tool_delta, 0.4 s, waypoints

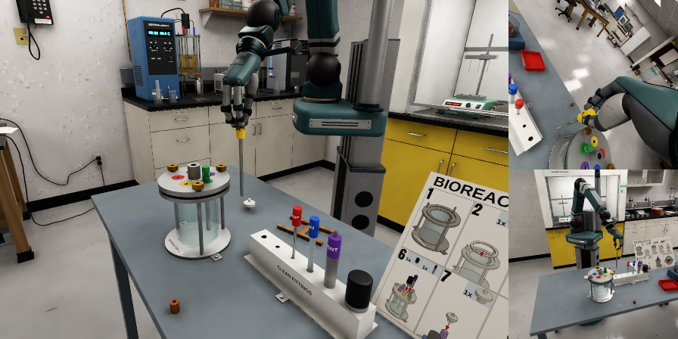R -27 124 630, 0 100 -1, -52 -1 -85, 10, tips 15 34 125, 25 58 125, 7 60 126. Base. Camera 478, 0 35 94, 100 -1 0

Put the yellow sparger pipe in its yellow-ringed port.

R421519448499499516490t501518494i498493497m499491496 B500500500
